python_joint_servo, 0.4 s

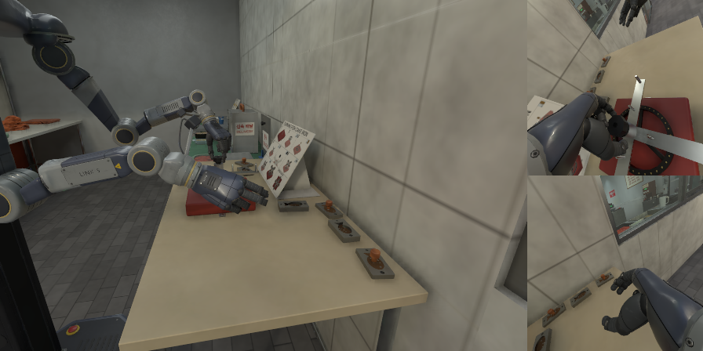R joints 3 15 5 87 3 -39 63, 639 -237 200, 65 49 -57, 60 -80 0, 51, tips 15 14 124, 24 79 125, 6 79 125, -10 41 66, -21 39 60. L joints 23 37 -19 73 42 -86 -51, 571 193 178, 0 -1 -100, -62 79 -1, 31, tips 15 -15 124, 15 -79 126, 6 -43 74, -10 -40 66, -21 -39 59. Torso joints 701. Base. Camera 554 -804 443, 18 93 -33, 98 -19 0
right.servo_j([0.055, 0.265, 0.090, 1.514, 0.046, -0.683, 1.096])
right.gripper.move(0.051)
right.move_thumb(0.015, 0.014, 0.124)
right.move_index(0.024, 0.079, 0.125)
right.move_middle(0.006, 0.079, 0.125)
right.move_ring(-0.010, 0.041, 0.066)
right.move_little(-0.021, 0.039, 0.060)
left.servo_j([0.398, 0.650, -0.336, 1.277, 0.740, -1.493, -0.894])
left.gripper.move(0.031)
left.move_thumb(0.015, -0.015, 0.124)
left.move_index(0.015, -0.079, 0.126)
left.move_middle(0.006, -0.043, 0.074)
left.move_ring(-0.010, -0.040, 0.066)
left.move_little(-0.021, -0.039, 0.059)
torso.move(0.701)
base.move(0.000, 0.000, 0.000)

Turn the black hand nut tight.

right.servo_j([0.054, 0.267, 0.090, 1.510, 0.045, -0.682, 1.097])
right.gripper.move(0.050)
right.move_thumb(0.015, 0.013, 0.125)
left.servo_j([0.240, 0.463, -0.321, 1.553, 0.104, -1.345, 0.101])
left.move_middle(0.006, -0.044, 0.073)
